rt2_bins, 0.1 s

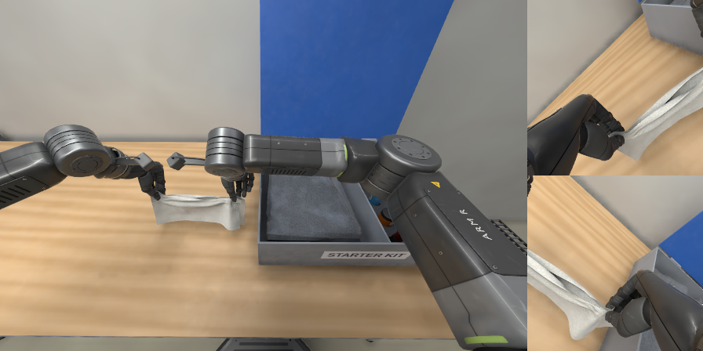R 456 86 137, -12 0 -99, 99 3 -12, 0, tips 15 34 124, 22 48 125, 4 48 126, -12 47 122, -27 53 108. L 459 304 137, -12 1 -99, -99 10 12, 0, tips 15 -36 124, 22 -48 125, 4 -47 125, -12 -47 122, -28 -75 110. Base. Head 0 38. Camera 126 3 527, 72 0 -69, 0 -100 0

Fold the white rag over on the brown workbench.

0 120 128 127 128 130 128 255 128 128 128 128 128 128 128 128 128 128 128 128 128 128 128 119 128 127 128 130 128 255 128 128 128 128 128 128 128 128 128 128 128 128 128 129 128 128 128 128 128 128
